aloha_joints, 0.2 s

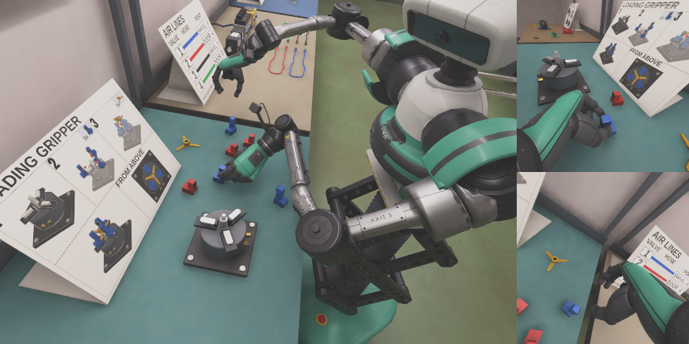R joints 110 74 -101 118 -120 73 -112, 514 -307 150, 1 0 -100, 95 -32 1, 41, tips 15 19 124, 24 75 125, 6 75 125, -10 40 66, -21 39 60. L joints 60 8 -81 98 1 -112 155, 505 -41 41, 63 -23 -74, -34 -94 1, 5, tips 16 -32 124, 17 -59 126, 6 -46 63, -10 -43 56, -22 -42 51. Torso joints 255. Base. Camera 461 548 634, -7 -71 -70, -99 0 10
[1.042, 0.139, -1.409, 1.705, 0.013, -1.963, 2.699, 0.06, 0.016, -0.032, 0.124, 0.017, -0.059, 0.126, 0.006, -0.046, 0.063, -0.010, -0.043, 0.056, -0.022, -0.042, 0.051, 1.915, 1.289, -1.764, 2.059, -2.099, 1.276, -1.959, 0.42, 0.015, 0.019, 0.124, 0.024, 0.075, 0.125, 0.006, 0.075, 0.125, -0.010, 0.040, 0.066, -0.021, 0.039, 0.060, 0.255, 0.000, 0.000, 0.000]

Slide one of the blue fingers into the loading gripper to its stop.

[1.039, 0.139, -1.407, 1.704, 0.014, -1.961, 2.697, 0.08, 0.016, -0.030, 0.124, 0.015, -0.061, 0.126, 0.006, -0.045, 0.063, -0.010, -0.043, 0.056, -0.021, -0.042, 0.051, 1.915, 1.288, -1.764, 2.058, -2.099, 1.276, -1.959, 0.43, 0.015, 0.019, 0.124, 0.024, 0.075, 0.125, 0.006, 0.074, 0.125, -0.010, 0.040, 0.066, -0.021, 0.039, 0.060, 0.255, 0.000, 0.000, 0.000]
